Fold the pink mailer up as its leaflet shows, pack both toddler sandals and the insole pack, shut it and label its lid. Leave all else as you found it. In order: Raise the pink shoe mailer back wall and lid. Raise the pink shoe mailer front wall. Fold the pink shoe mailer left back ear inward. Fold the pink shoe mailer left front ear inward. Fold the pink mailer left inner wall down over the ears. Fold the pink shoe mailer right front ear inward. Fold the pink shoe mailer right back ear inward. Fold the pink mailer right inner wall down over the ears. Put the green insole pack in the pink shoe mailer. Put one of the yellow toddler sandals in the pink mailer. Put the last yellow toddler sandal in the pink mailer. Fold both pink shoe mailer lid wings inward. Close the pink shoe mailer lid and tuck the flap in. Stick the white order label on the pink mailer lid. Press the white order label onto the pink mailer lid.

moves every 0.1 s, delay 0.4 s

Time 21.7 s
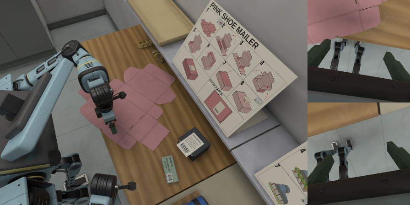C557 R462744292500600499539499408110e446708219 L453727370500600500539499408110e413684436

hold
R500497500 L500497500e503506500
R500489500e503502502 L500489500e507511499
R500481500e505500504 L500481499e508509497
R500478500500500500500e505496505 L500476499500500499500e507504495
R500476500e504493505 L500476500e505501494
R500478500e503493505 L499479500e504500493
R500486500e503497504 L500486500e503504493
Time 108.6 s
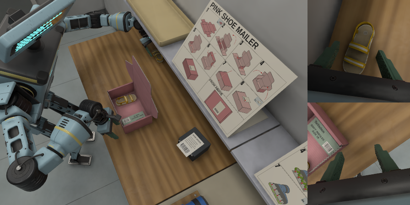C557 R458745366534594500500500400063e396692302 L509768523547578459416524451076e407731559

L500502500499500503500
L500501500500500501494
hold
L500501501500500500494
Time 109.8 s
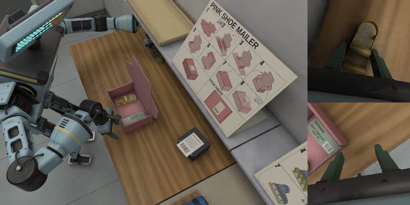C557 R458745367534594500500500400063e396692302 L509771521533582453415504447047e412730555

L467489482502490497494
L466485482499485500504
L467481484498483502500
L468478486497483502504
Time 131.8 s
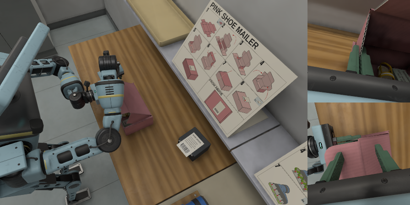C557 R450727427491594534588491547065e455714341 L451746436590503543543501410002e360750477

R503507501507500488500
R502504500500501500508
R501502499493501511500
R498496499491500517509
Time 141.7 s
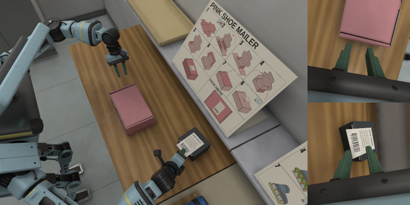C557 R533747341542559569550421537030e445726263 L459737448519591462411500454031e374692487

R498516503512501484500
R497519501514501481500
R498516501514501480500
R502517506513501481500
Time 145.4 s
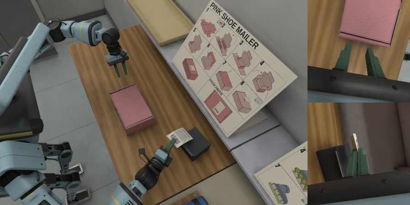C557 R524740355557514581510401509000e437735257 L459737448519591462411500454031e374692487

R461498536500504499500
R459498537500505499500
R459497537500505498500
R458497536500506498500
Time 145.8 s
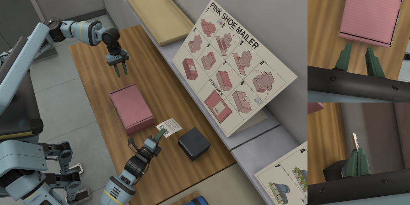C557 R511739367555514582511401510000e433747263 L459737448519591462411500454031e374692487

R458499536501506499500e468533554
R458503537501505500500e464528554
R458508536500505502500
R460510533500505502500
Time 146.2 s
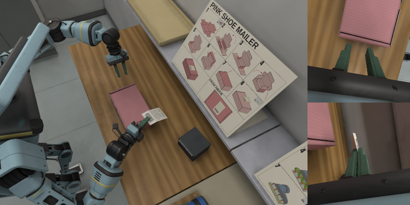C557 R493738383561513579510401509000e424766282 L459737448519591462411500454031e374692487

R468509526500504501500
R478507517500503501500
R489504508
hold
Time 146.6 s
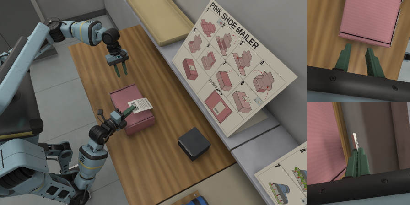C557 R474739399567513573511401507000e409779304 L459737448519591462411500454031e374692487

hold
hold
R499506502
R498512504 L501500498
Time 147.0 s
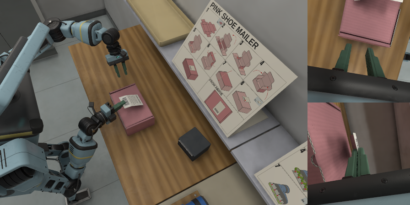C557 R464742407570513570513401506000e397782315 L459737448519591462411500454031e374692487

R498514503 L508502486
R498513501 L517504473
R498514499 L520505467e522498480
R498513498 L520504466
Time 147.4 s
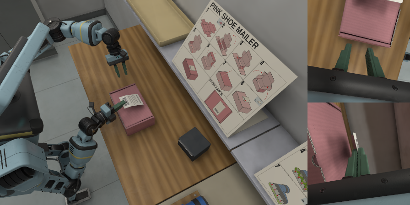C557 R464743407570513570513401506000e397782314 L459737448519591462411500454031e374692487

R498510499 L520503467
R499508499 L520505468
R500504500 L519508469
L518512470
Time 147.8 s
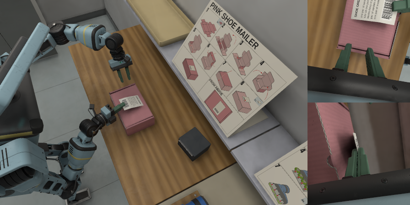C557 R463749408570514570513401506000e393783312 L465739439519591462411499454031e381692481

L515520474e515507478
L511526480
L506521489
L502514497
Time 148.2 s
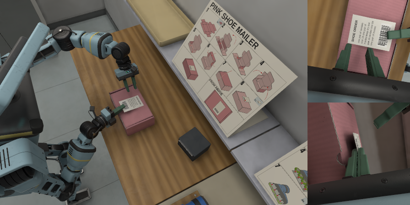C557 R462752407570513570513401506000e391783311 L475742423519591462411499454031e393695467

L500508500500500499500
L499509500
L500508500
L500507500
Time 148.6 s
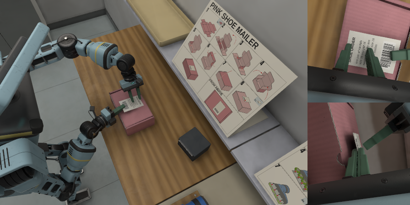C557 R462752407570513570513401506000e391783311 L479750415519591462411499454031e396698462

hold
hold
R500499500500500499511
hold
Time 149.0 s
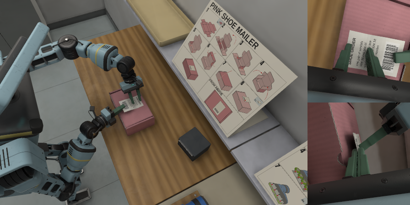C557 R462752407570514570513401506000e391783311 L479753415519590462411500454031e396700463

hold
hold
R498500498
R495499495
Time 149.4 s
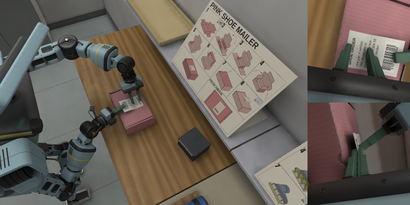C557 R462752407570514570512401507011e391783311 L479753415519590462411500454030e396700463

R493499493
R492499492
R492499492
R493500491
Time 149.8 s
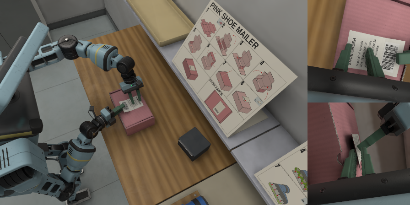C557 R462752407570513570512401507011e391783310 L479753415520590462411501454030e396700463

R493500491
R493500491
R498494486500499500500
R506483476501496500500e520497476
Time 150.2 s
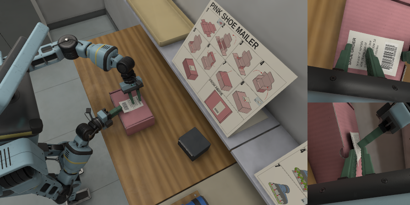C557 R457751403570513570512401507011e387783306 L479753415520590462411501454030e396700463

R514478468500494500500e534492464 L500501500
R518480464500493500500 L498493499
R520483463501493500508 L493488497
R520484463502492499500 L486490493
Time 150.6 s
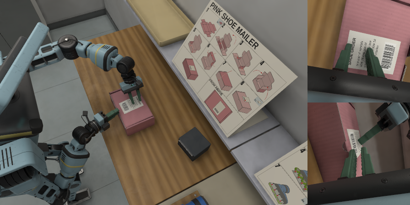C557 R455750399570513570512401507011e387783302 L479753415520590462411501454030e396700463

R520484463501492499522 L482496491
R520485463499494500500 L482499491e492493511
R520485463499496501514e516454448 L483503492
R520485462499495501500e511447449 L485508493
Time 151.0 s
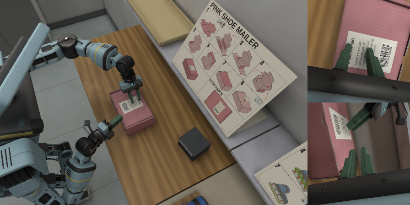C557 R463742383562513577512401507011e402777283 L478751415520591462411500454031e395698464

R518487467499495500513e508445454 L490512495
R514489475500496500500 L496511497
R509494485 L499509500
R504497494500499500500 L500505501
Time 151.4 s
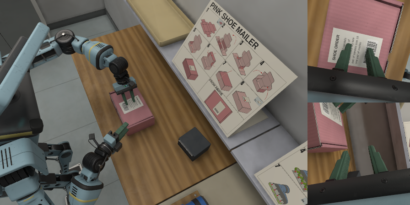C557 R471735367555513583511401508047e412758257 L470750411520591462411500454031e392696469

L499493503
L498473506
L495461516e490478510
L488468531
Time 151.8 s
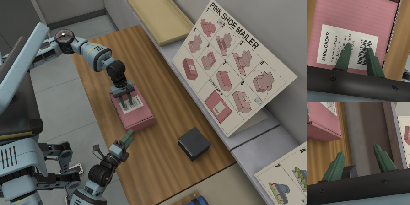C557 R477730356550514586511401509060e415737242 L467754409520590462411501454030e391697470

L484479543500500500510
L484486548
L484487548500500501513e473496524
L483487547e474494521
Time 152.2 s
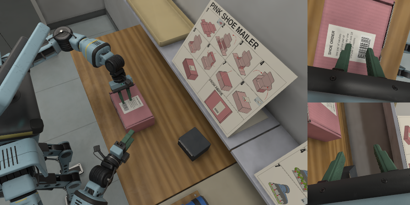C557 R478730355549514586511401509060e415736241 L466744413520591462411500454031e389692473

L484488541500500500510
L488492532
R500501500 L493496520
L498499508
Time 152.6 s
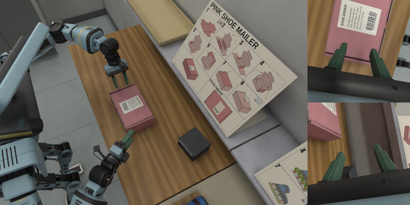C557 R478730356549514586511401510060e415736241 L459736433520591462411500454050e378690484

hold
L500500500
hold
hold
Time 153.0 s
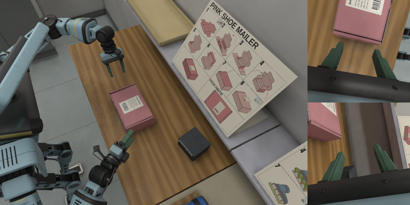C557 R478730356549514586511401510060e415736241 L454732447520590462411500454060e369690490

hold
hold
hold
hold
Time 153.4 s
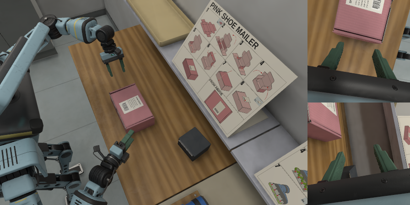C557 R478730355549514586511401510060e415736241 L454732448520591462411500454060e369690490

hold
hold
hold
hold
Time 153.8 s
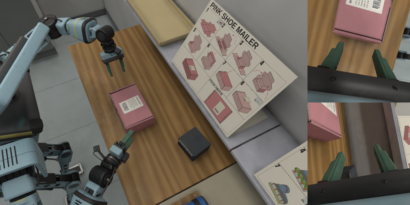C557 R478730355549514586511401510060e415736241 L454732448520591462411500454060e369689490

done
